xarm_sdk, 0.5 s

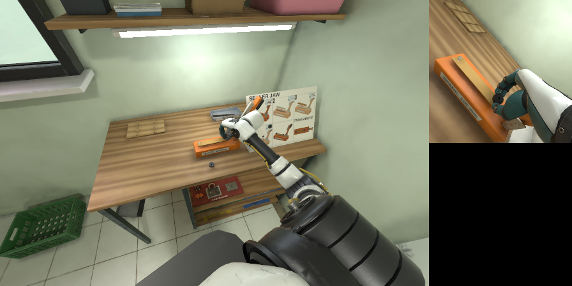R 517 -430 886, 15 1 -99, 99 4 15, 20, tips 15 29 124, 24 63 125, 6 64 125, -10 43 56, -22 41 51. Base. Head -34 45. Camera 75 -51 1449, 56 -39 -73, -56 -83 2
arm.set_servo_cartesian([516.9, -430.2, 885.6, 171.6, -0.3, 92.5])
arm.set_gripper_position(173)
arm.move_thumb(15.2, 29.1, 123.9)
arm.move_index(23.6, 63.2, 125.5)
arm.move_middle(6.4, 64.1, 125.1)
arm.move_ring(-10.1, 43.0, 55.8)
arm.move_little(-22.0, 41.4, 50.7)
base.move(0.0, 0.0, 0.0)
head.move(-34.1, 45.1)

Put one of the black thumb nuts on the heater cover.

arm.set_servo_cartesian([517.1, -430.4, 886.0, 171.7, -0.1, 75.8])
arm.set_gripper_position(39)
arm.move_thumb(16.2, 39.1, 122.0)
arm.move_index(22.6, 55.3, 123.7)
arm.move_middle(6.0, 59.0, 123.7)
arm.move_ring(-10.3, 43.2, 55.6)
arm.move_little(-21.0, 40.8, 51.6)
head.move(-33.9, 45.1)
